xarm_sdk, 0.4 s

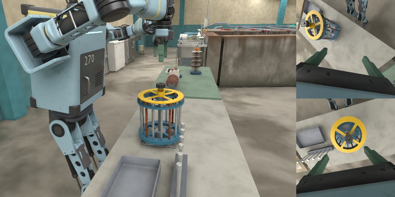R 432 -17 430, 0 0 -100, 0 100 0, 110. L 337 392 399, 4 -46 -89, -35 82 -44, 110. Base. Camera 560 -950 571, -20 92 -34, 98 20 -1
right.set_servo_cartesian([432.3, -17.1, 430.1, -180.0, 0.0, 180.0])
right.set_gripper_position(850)
left.set_servo_cartesian([337.5, 392.0, 399.1, -153.5, -7.3, -160.4])
left.set_gripper_position(850)
base.move(0.0, 0.0, 0.0)

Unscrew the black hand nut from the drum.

right.set_servo_cartesian([432.0, -17.3, 430.7, -180.0, 0.0, 180.0])
left.set_servo_cartesian([361.9, 334.8, 388.7, -155.8, -7.9, -167.2])
base.move(0.0, -0.1, 0.0)
